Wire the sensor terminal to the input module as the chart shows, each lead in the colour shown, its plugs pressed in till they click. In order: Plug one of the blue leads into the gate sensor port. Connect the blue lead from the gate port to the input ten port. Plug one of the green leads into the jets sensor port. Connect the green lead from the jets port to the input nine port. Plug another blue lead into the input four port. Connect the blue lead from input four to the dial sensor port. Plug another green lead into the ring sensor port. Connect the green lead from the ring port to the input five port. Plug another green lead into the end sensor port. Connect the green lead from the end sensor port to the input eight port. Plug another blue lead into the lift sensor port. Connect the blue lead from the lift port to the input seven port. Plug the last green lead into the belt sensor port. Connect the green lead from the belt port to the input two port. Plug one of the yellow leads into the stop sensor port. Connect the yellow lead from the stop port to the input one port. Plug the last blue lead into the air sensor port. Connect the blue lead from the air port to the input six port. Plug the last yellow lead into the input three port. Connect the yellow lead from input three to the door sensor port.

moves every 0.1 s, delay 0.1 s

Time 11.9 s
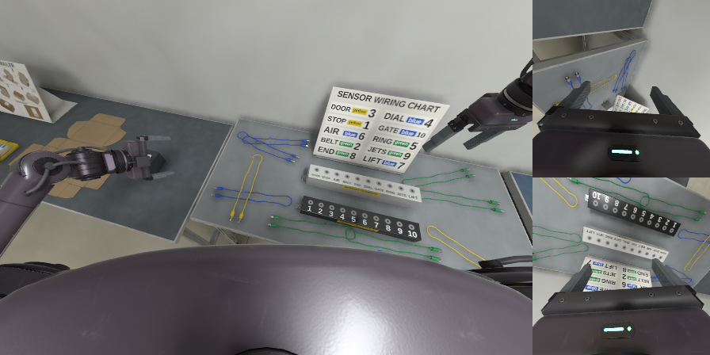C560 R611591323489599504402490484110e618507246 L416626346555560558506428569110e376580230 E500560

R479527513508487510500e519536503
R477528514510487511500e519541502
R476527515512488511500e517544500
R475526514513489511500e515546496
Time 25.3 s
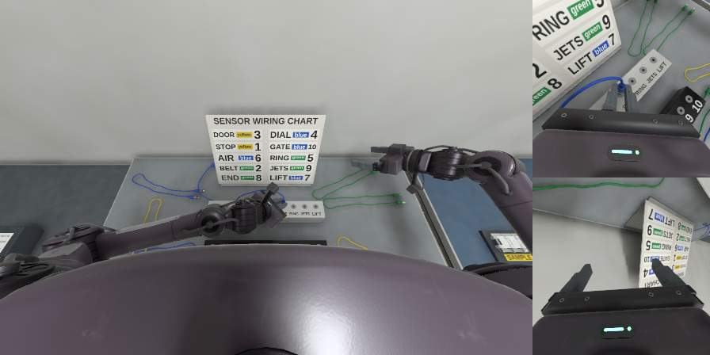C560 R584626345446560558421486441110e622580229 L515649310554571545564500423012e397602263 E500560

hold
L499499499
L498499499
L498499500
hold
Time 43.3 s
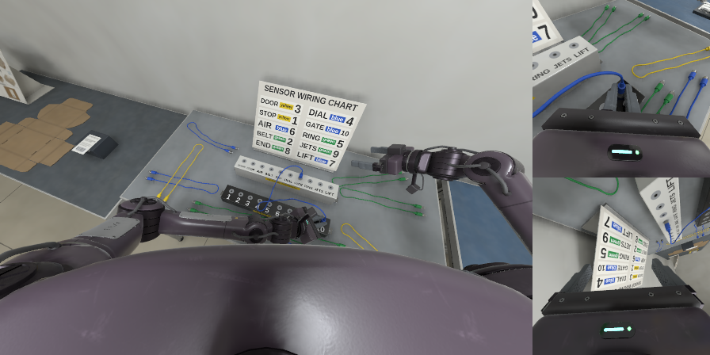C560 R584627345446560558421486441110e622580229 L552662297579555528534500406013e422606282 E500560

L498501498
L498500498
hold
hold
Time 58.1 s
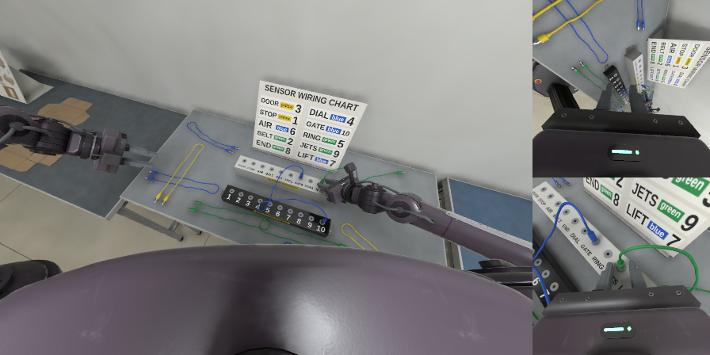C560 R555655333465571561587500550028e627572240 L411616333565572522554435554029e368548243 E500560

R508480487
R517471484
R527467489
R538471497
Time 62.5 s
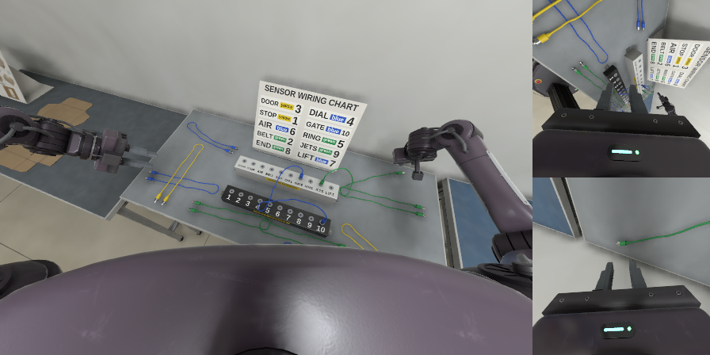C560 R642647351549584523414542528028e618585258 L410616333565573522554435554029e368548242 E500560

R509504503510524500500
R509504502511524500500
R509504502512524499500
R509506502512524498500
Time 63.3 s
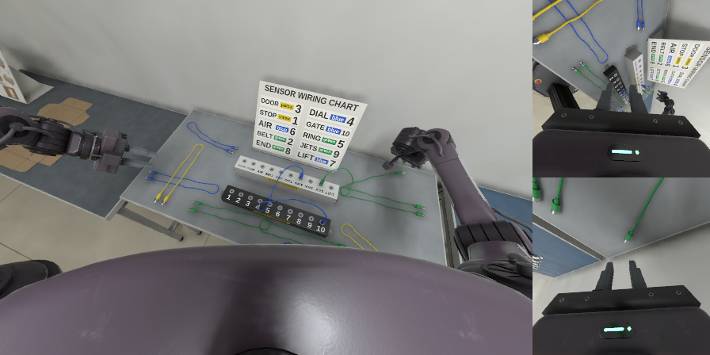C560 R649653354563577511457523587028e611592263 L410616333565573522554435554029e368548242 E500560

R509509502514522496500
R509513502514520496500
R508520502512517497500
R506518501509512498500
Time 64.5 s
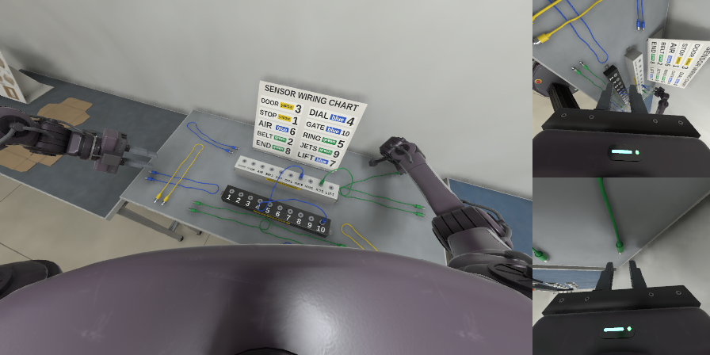C560 R654667356571570505493500600028e605594270 L410616333565572522554435554029e368547242 E500560

R500516499
R500510499
R500506499
R500503498
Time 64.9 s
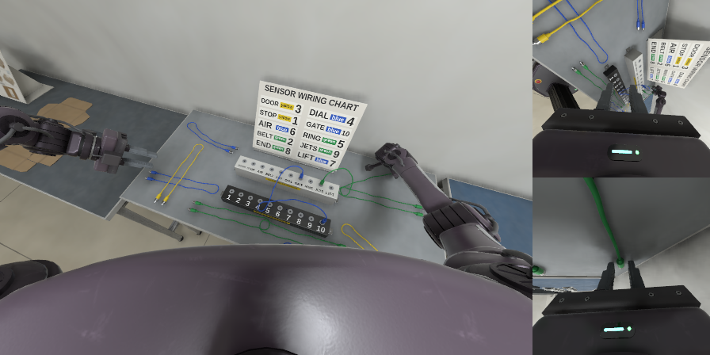C560 R654674356571570505492500600024e602595272 L410616333565572522554435554029e368547242 E500560

R499501498
R500501498
hold
hold
R500500499500500500476
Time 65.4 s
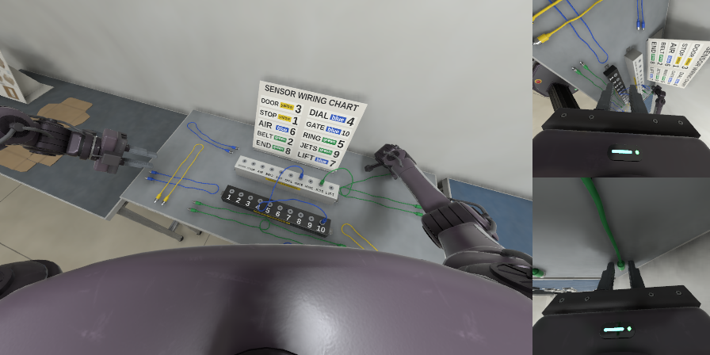C560 R654675356571570506492500600024e602595273 L411616333565572522554435554029e368547242 E500560

hold
hold
hold
hold
hold
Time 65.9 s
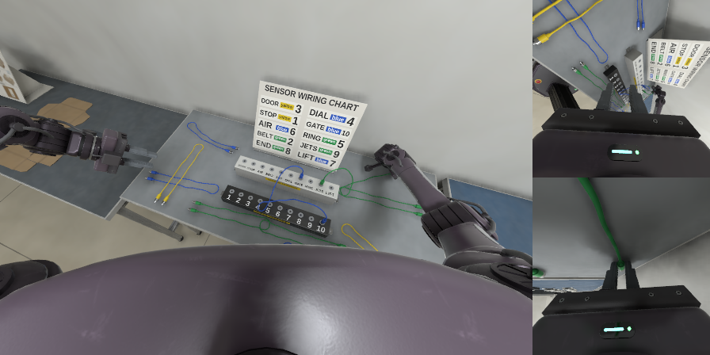C560 R654675356571570506492500600013e601595273 L411616333565572522554435554029e368548242 E500560

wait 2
R501486498e507495498
R501472498
R501461499
R500455498
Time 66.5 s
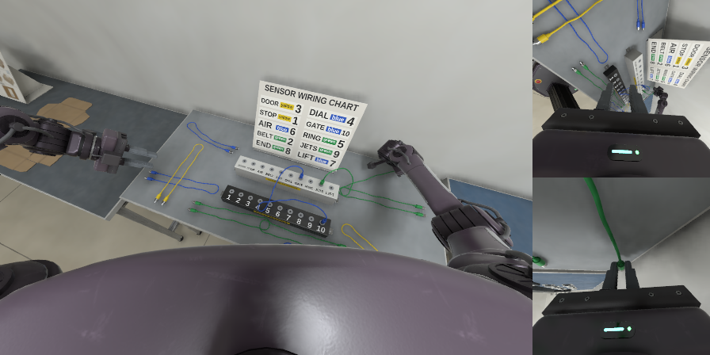C560 R654667356571570506492500600013e605594270 L410616333565572522554435554029e368547242 E500560

R501451498
R500451499
R500455500
R501463499
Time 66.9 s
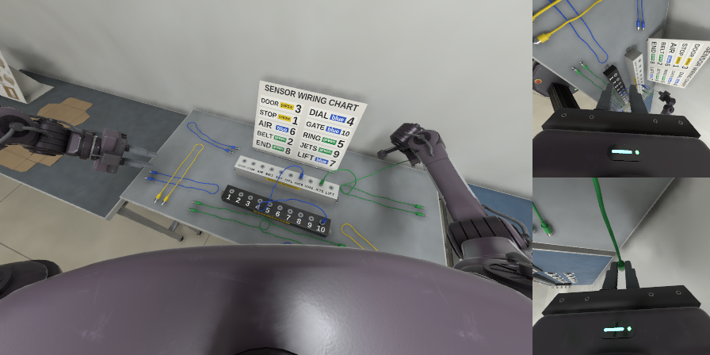C560 R654646356571570506492500600013e609593265 L410616333565572522554435554029e368547242 E500560

R501478499
hold
hold
hold
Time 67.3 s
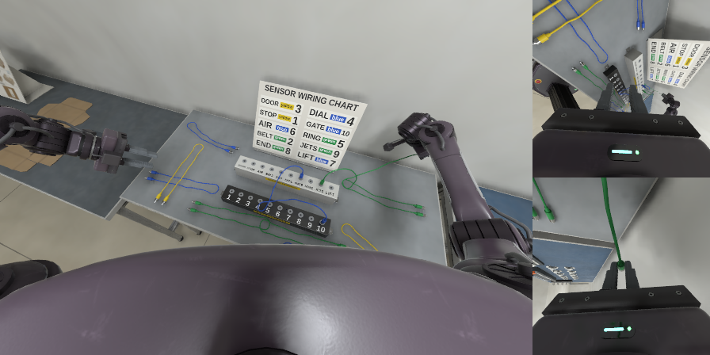C560 R654639356571570505492500600013e609593264 L410616333565572522554435554029e368548242 E500560

hold
B500505497
B499514491
B499524484
B499533478
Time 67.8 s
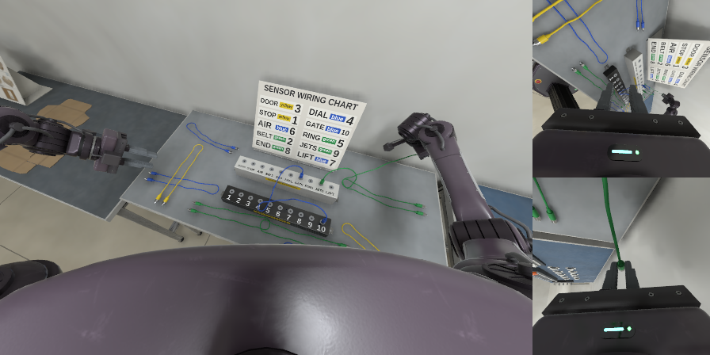C560 R653639356571571505492500600013e608593264 L410616333565573522554436554029e366547242 E500560

B499541473
B498548469
B498553466
B499556463
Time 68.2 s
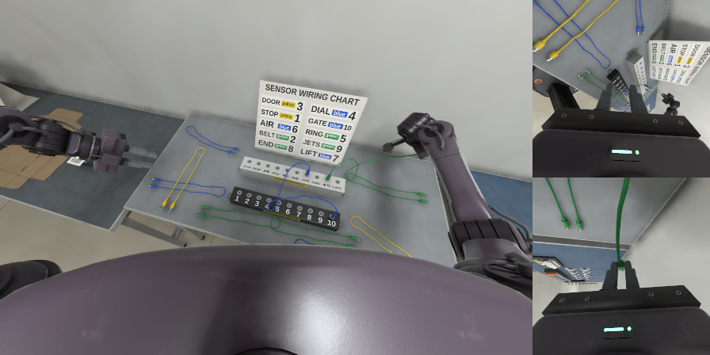C560 R654639356571570505492500600013e606593263 L410616333565573522554435554029e365548244 E500560

B499558462
B499559462
R499499499 B499557463
B499554464
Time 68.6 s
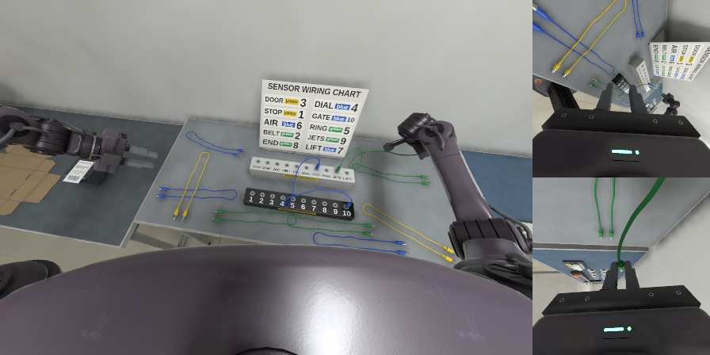C560 R654639356571570506492500600013e609593265 L410616333565573522554435554029e368548243 E500560

B499550467
B499544471
B499536476
B499527482
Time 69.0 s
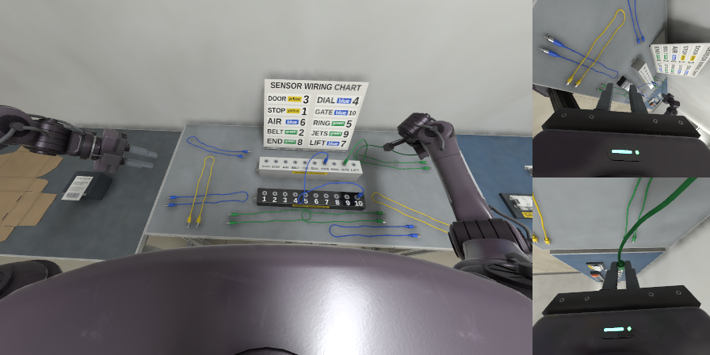C560 R654638356571570506492500600013e610593264 L411616333566572522554435554029e369548243 E500560

B499518488
B500509494
hold
hold
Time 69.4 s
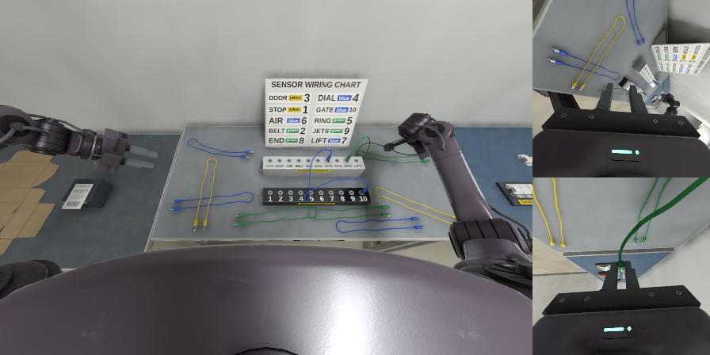C560 R655638356571570506492500600013e611593264 L411616333566572522554435554029e369548242 E500560

hold
hold
hold
R494484503498497500500
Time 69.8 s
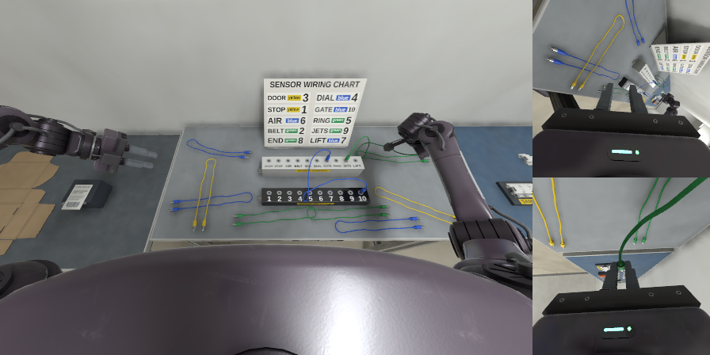C560 R654639356571570506492500600013e609593264 L410616333565573522554435554029e368547242 E500560

R490471507495492501500
R487471509490486501500
R485478509487480501500
R485484508486478501500
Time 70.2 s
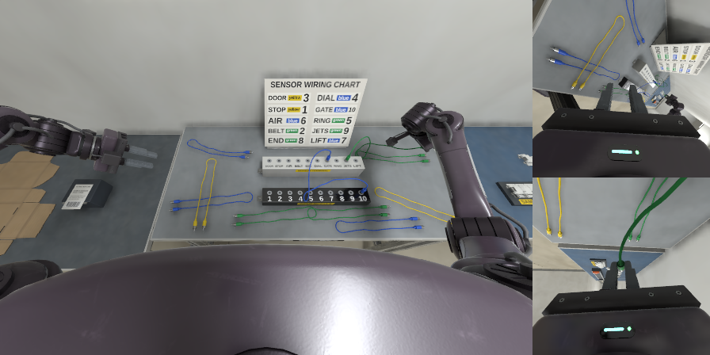C560 R650629359569572508480508598013e608593266 L410616333565572522554435554029e368547242 E500560

R486487507486477500500
R486489505486477500500
R486491504486477500500
R486492503487477499500
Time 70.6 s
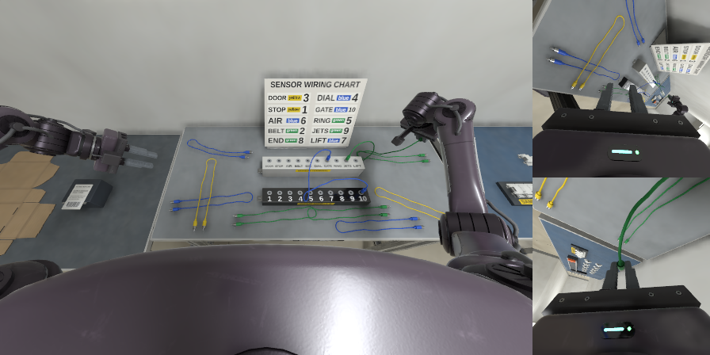C560 R643623363564575517444530577013e605595270 L410616333565572522554435554029e368547242 E500560

R486493502487477498500
R486494501487477498500e496499508
R486495500488476498500e495500506
R487496499488476497500e494505502
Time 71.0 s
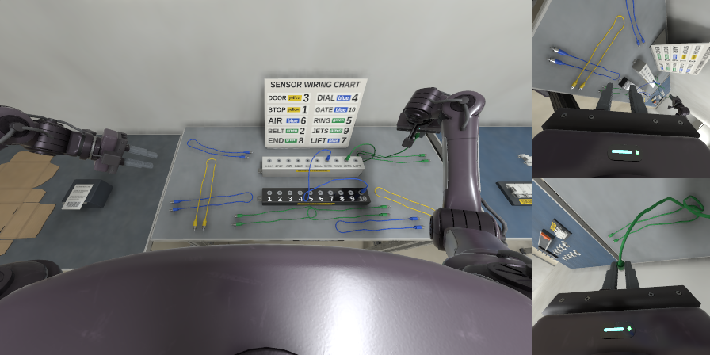C560 R637621364559577523425543550013e603595271 L410616333565572522554435554029e368547242 E500560

R487496498489476496500e492507499
R487496498489476496500e491509499
R487497498489476496500e490509499
R486499497490476495500e491509498
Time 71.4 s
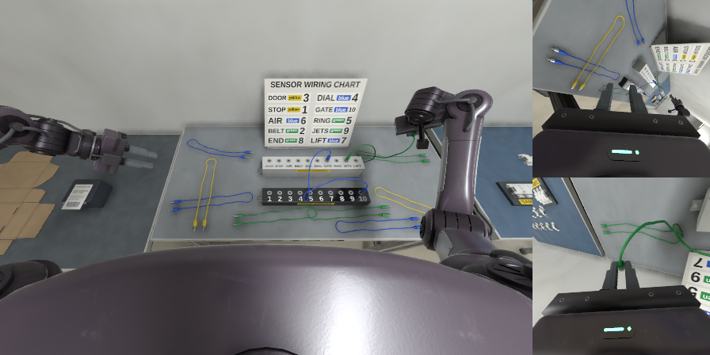C560 R630619364552579532416554505013e598600271 L410616333565572522554435554029e368547242 E500560

R487498496491476494500e492508497
R487499495491476494500e491508497
R487499495491476494500e490508497
R487500494491476493500e490508495
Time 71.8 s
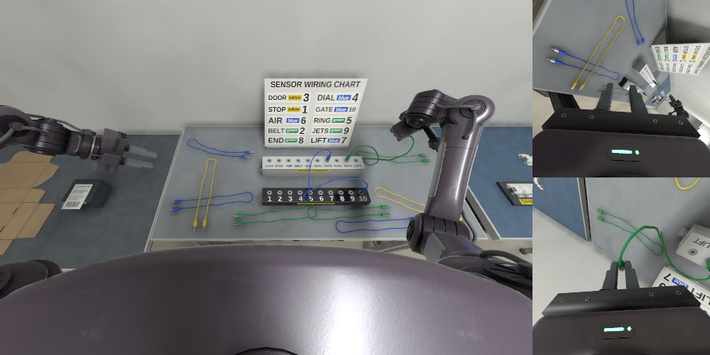C560 R625618363547580538424558471013e595603269 L411616333565572522554435554029e368547242 E500560

R487501494492476493500e490508495
R487501493492475493500e491509495
R487501493493475492500e491508494
R488501492494476492500e493508492
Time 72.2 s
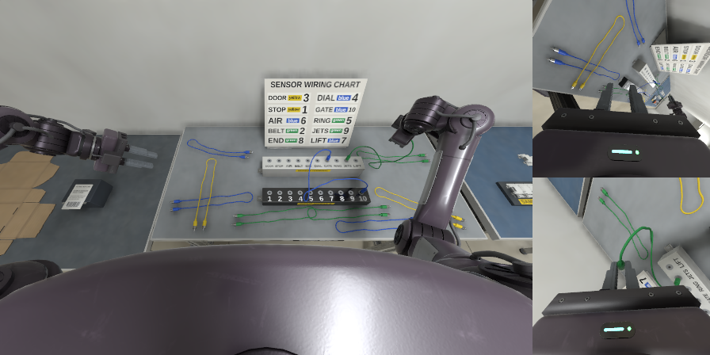C560 R618619361539580545452559435013e588609266 L411616333565572522554435554029e368548242 E500560

R488503491494476491500e493508491
R487503491494475491500e494507489
R487504490494475490500e495506488
R487504489495476490500e505503484
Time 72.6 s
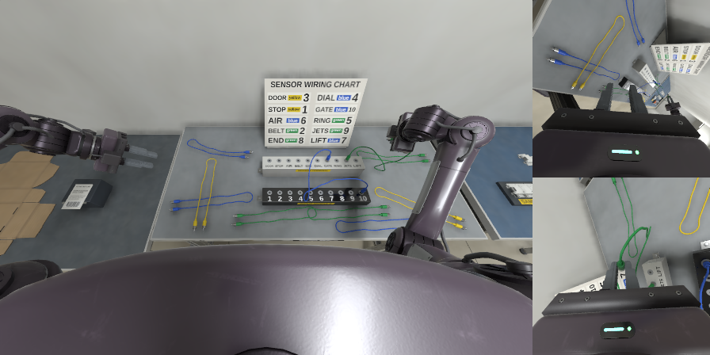C560 R613621357532580551489557418013e585613261 L411616333565572522554435554029e368548242 E500560

R488505488496476490500e518499479
R488506488496475490500e523497475
R488507487497475490500e521496472
R488507487498476489500e519495469
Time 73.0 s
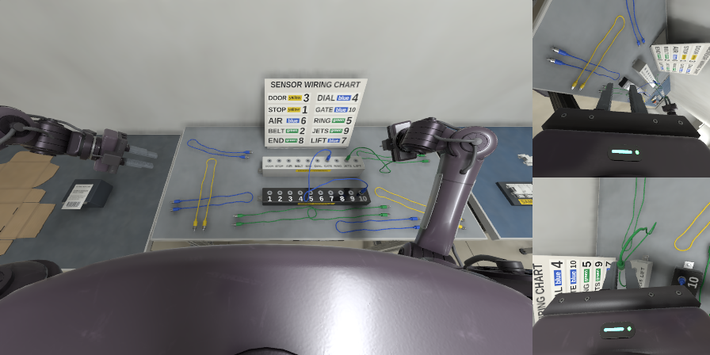C560 R607623353526579556524551417013e591612253 L411616333565572522554435554029e368548242 E500560

R487508486498476488500e517493467
R487508486498476488500e516492466
R487509485499476488500e514490465
R487512484500476488500e512490464
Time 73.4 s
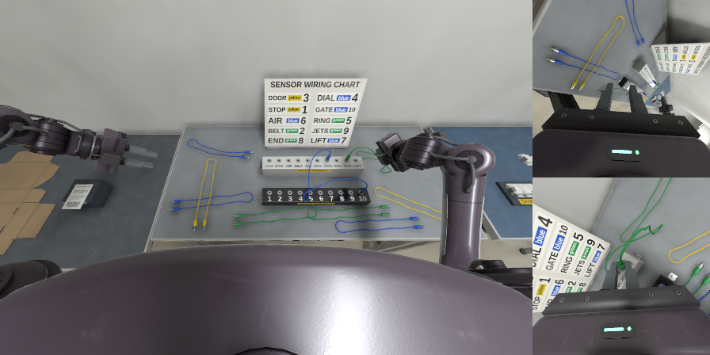C560 R601627348518577561561540432013e598610239 L411616333565572522554435554029e368548243 E500560

R487513482500476487500e510488463
R487514481501477486500
R487517481501477486500
R487521479502477486500
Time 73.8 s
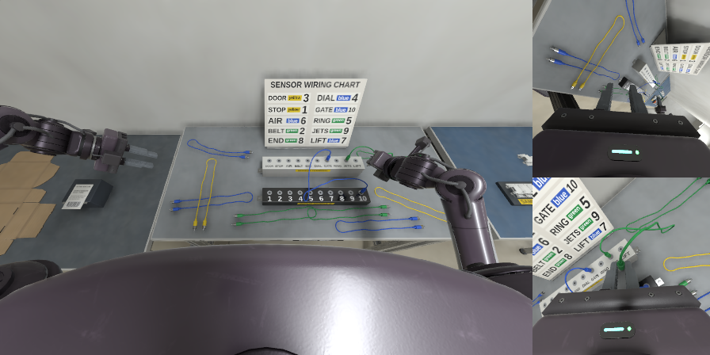C560 R595633341510575566588524459013e603604222 L411616333565572522554435554029e368548243 E500560

R486525478502478487500e501484465
R487531477502480488500e497487470
R489535479502484490500
R493533485502491494500
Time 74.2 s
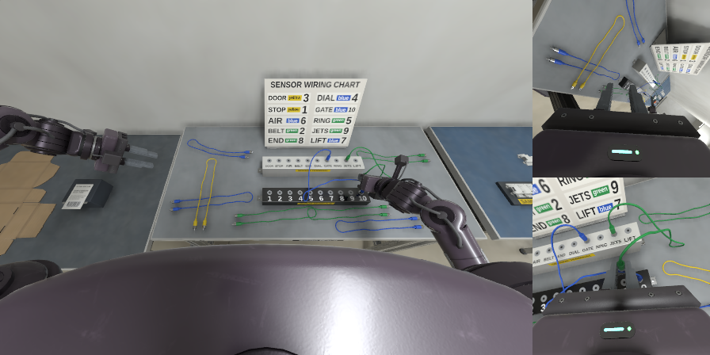C560 R589644332502572570599506491013e604596207 L411616333565572522554435554029e368548243 E500560

R497528492501497497500
R499516497500499499500
hold
R501500498
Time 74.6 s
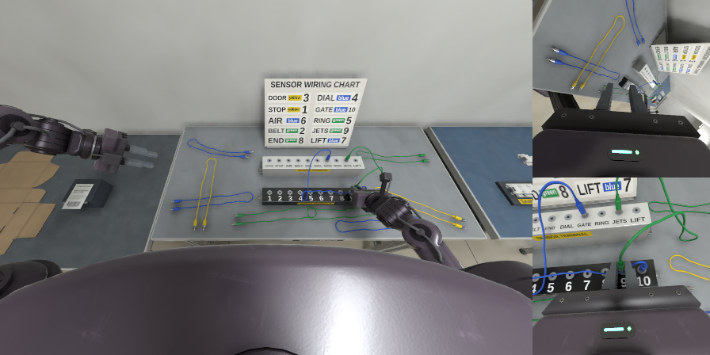C560 R586656328500571571600500500013e602595203 L411616333565572522554435554029e368548243 E500560

hold
hold
hold
R501505500
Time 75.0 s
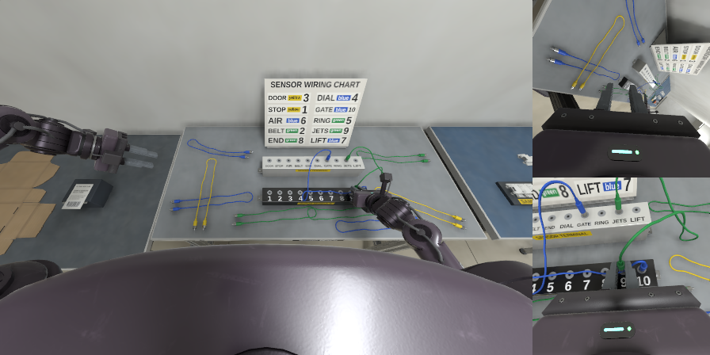C560 R587656328500571571600500500013e602595203 L411616333565572522554435554029e368548243 E500560

R502510500
R502509500
R502506499
R501506499
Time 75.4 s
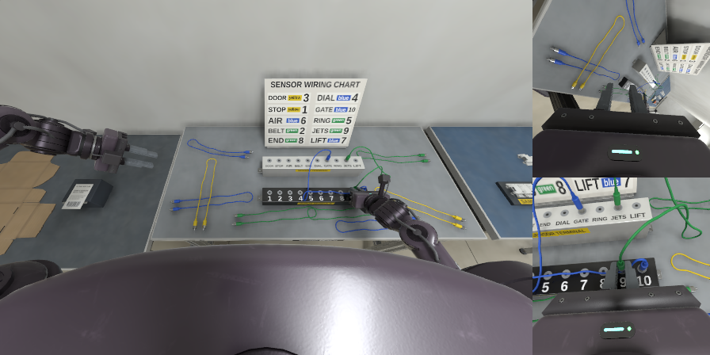C560 R587659328500571571600500500013e602596204 L411616333565572522554435554029e368548243 E500560

R500508498
R500510498
R500511497
R501513496
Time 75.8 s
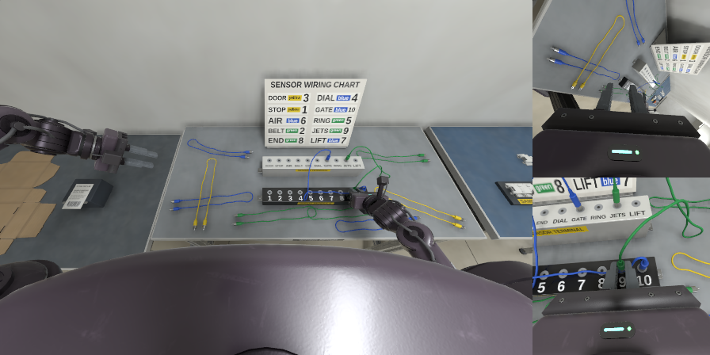C560 R587661329501570572600499500013e602597204 L411616334565572522554435554029e368548244 E500560

R501515496
R501515496
hold
R501510497
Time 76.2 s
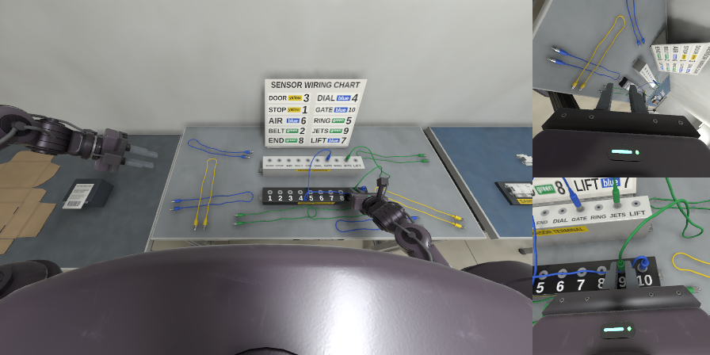C560 R588661329501568573600499499013e602597204 L411616334566572522554435554029e369548245 E500560

R501506498e498503502
R500505498e498503502
R500505498
hold
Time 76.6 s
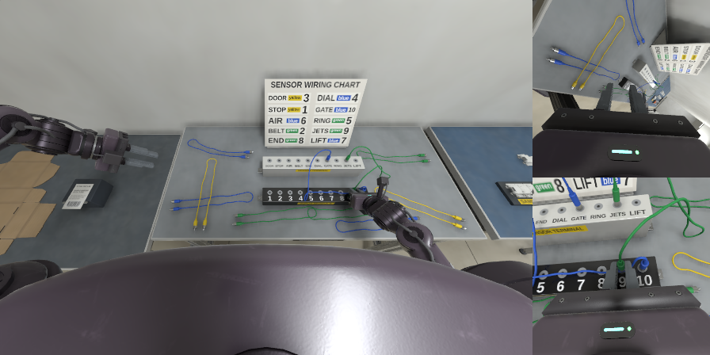C560 R587661328501570571600500500013e601597204 L411616334565572522554435554029e368548244 E500560

hold
R500494498
R500486499
R498485502
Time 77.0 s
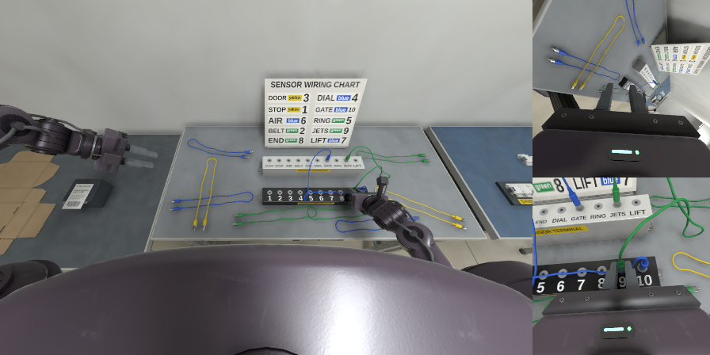C560 R587660328501571570600500500013e602596203 L411616333565573522554435554029e368548243 E500560

R497494504
R498502504
R500507501
R501507500
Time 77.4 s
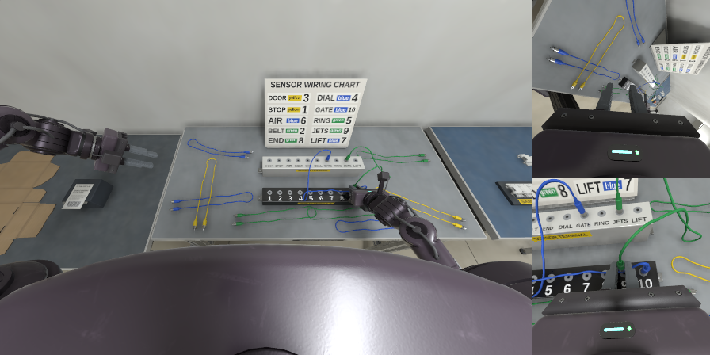C560 R586658330500571571600500500013e602597205 L411616333565572522554435554029e368548243 E500560

R502505498
R504502493
R506501488
R507501487
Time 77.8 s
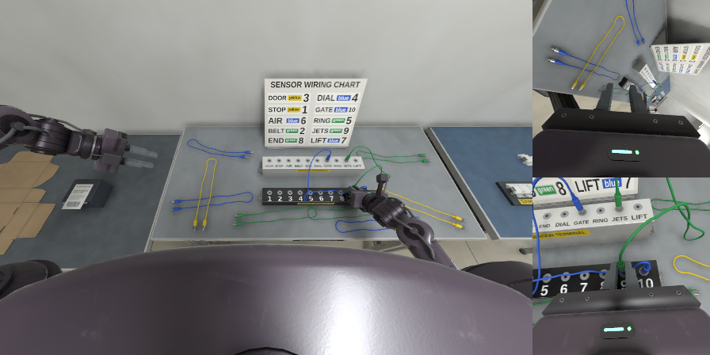C560 R587660328500570571600500500013e602596203 L411616333565572522554435554029e368548243 E500560

R507502488
R505501492
R502501497
R498501505
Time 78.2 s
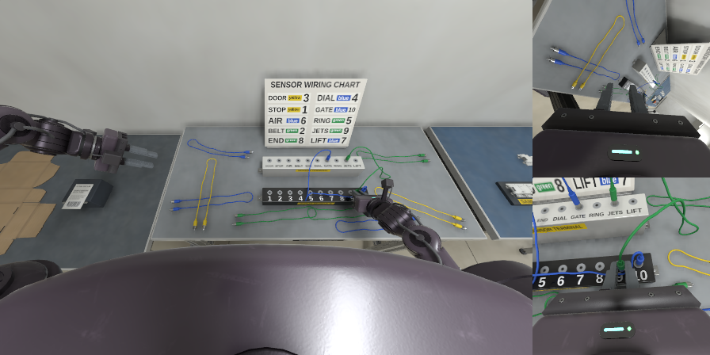C560 R589660325500570571600500500013e602594201 L411616333565572522554435554029e368548243 E500560

R495500510
R496501508
R499502503
R501503499
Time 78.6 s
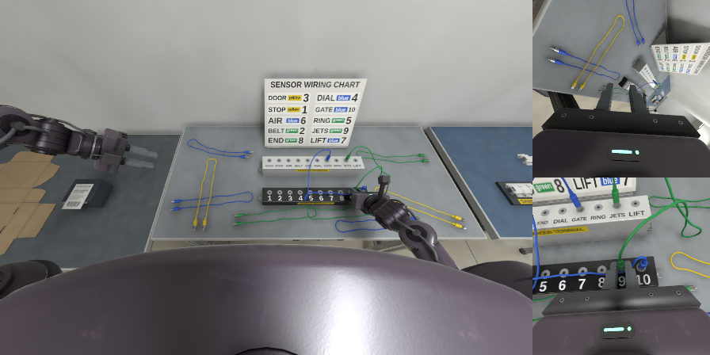C560 R587660328500571571600500500013e602596204 L411616333565572522554435554029e368548243 E500560

R501504499
R501506499
R501508499
R501510498e495505500
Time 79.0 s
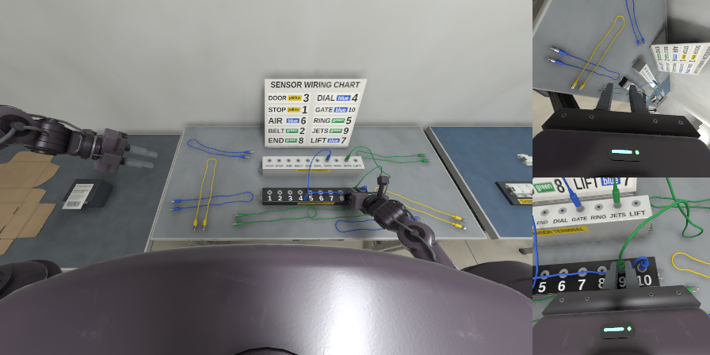C560 R587661328500570571600500500013e602596204 L411616334565572522554435554029e368548244 E500560

R501512497
R501514497
R501515496
R501516496
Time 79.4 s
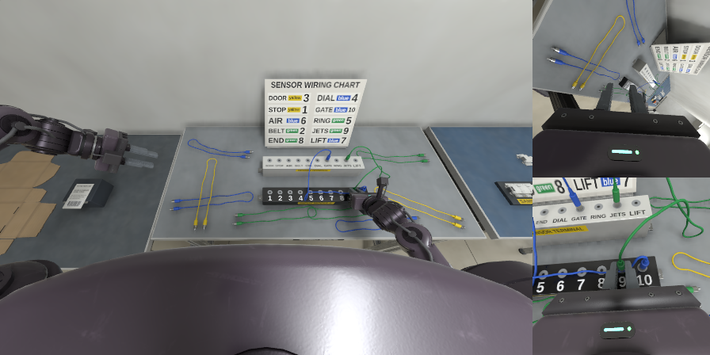C560 R588661329501569572600499500013e601597204 L411616334566572522554435554029e369548245 E500560

hold
R501512497
R501507499
hold
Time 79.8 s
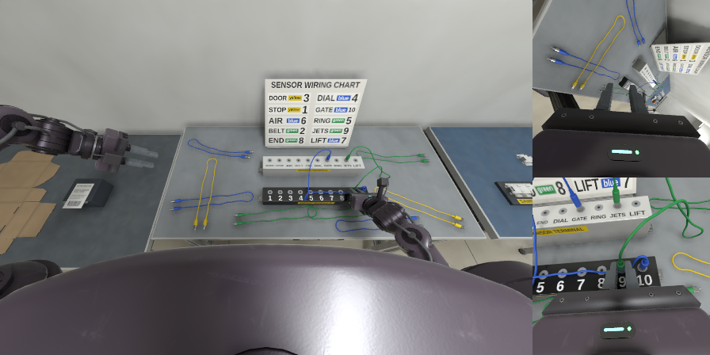C560 R588661329501569573600500500013e602597204 L411616334565572522554435554029e369548244 E500560

hold
hold
hold
R501494499
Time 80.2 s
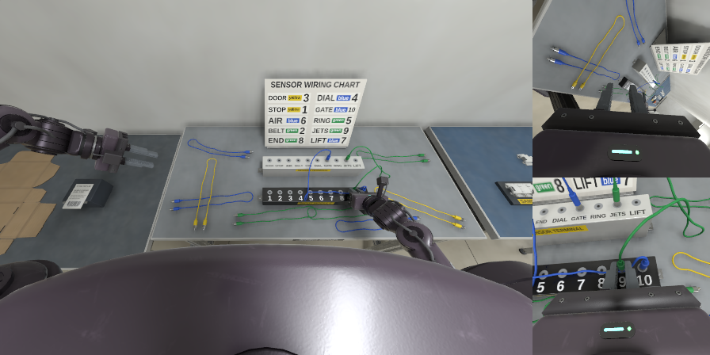C560 R587661329500570572600500500013e602597205 L411616334565572522554435554029e369548244 E500560

R501481499
R500468498
R500467494
R500473489e501491490
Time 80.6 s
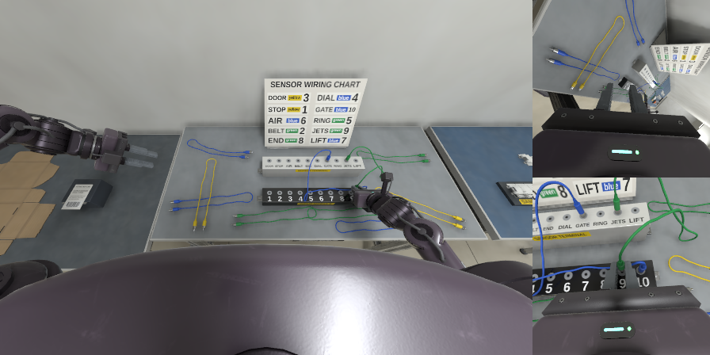C560 R587652327500571570600500500013e604593202 L410616333565572522554435554029e368548243 E500560

R500481485
R501494484
R501505485
R501514489
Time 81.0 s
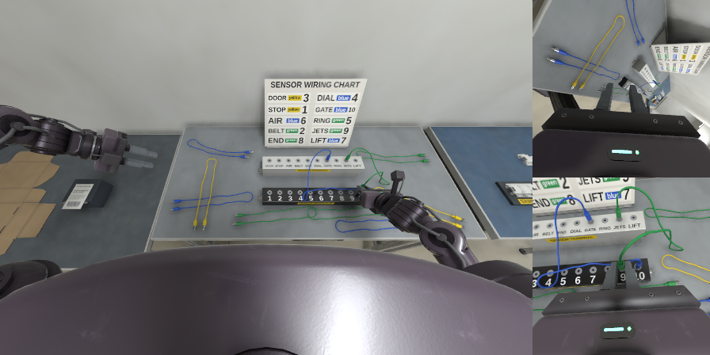C560 R587647322500571570600500500013e602589196 L411616333565572522554435554029e368548243 E500560

R501520494
R501523498
R500521499
R500512499
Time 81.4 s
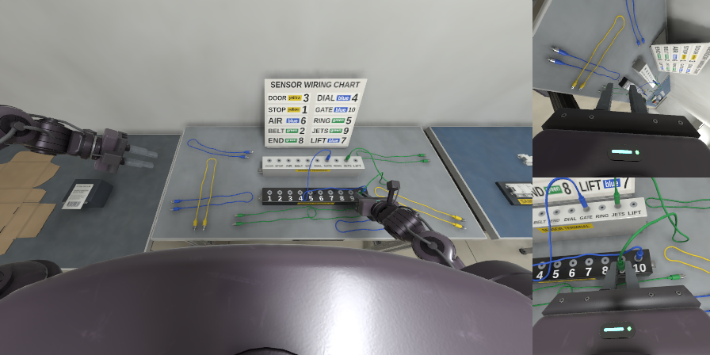C560 R587654320500571571600500500013e601590196 L411616333565572522554435554029e368548243 E500560

R501504499
hold
hold
hold
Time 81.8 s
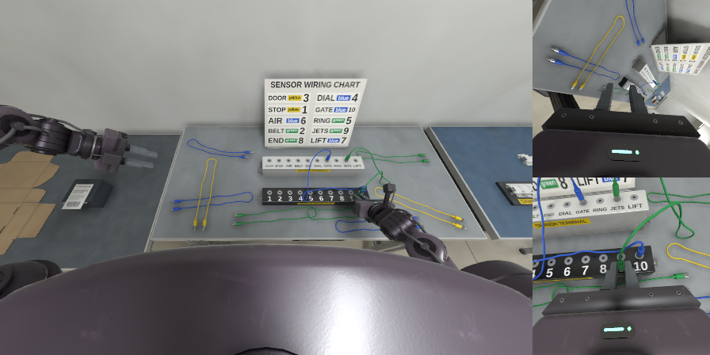C560 R587658320500571571600500500013e600591196 L411616333565572522554435554029e368548243 E500560

hold
hold
R502500499
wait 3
R500503504
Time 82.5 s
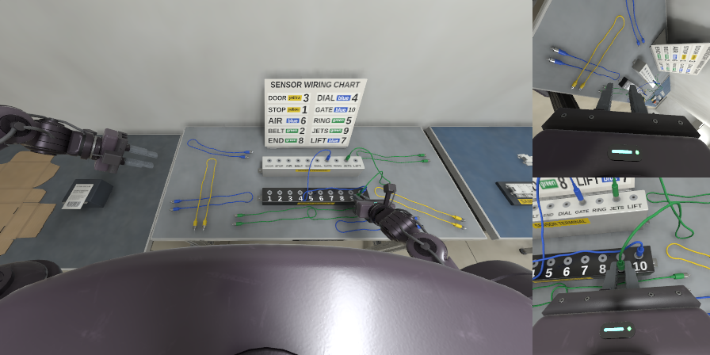C560 R588658320500571571600500500013e600591196 L411616333565572522554435554029e368548243 E500560

R500506510
R501505514
R501503515
R501501515e499511514
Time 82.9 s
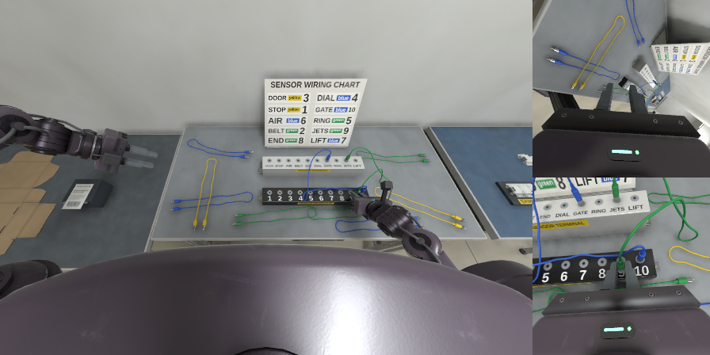C560 R588659324500571571600500500013e601594200 L411616333565572522554435554029e368548243 E500560

R500500514e499511513
R500500511
R501500505
R501500499
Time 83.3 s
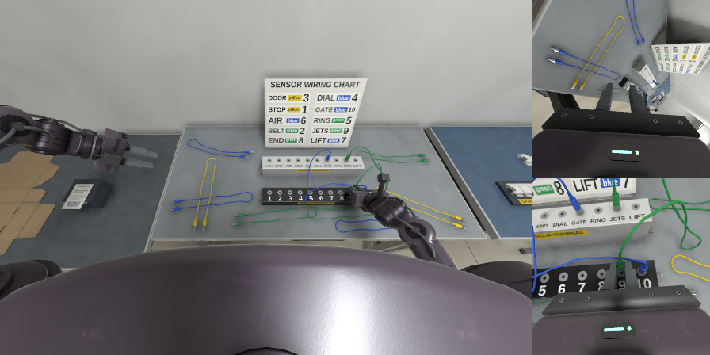C560 R587660330500571571600500500013e601598206 L411616333565572522554435554029e368548243 E500560

R501500493
R501500492
R500501494
R500502497
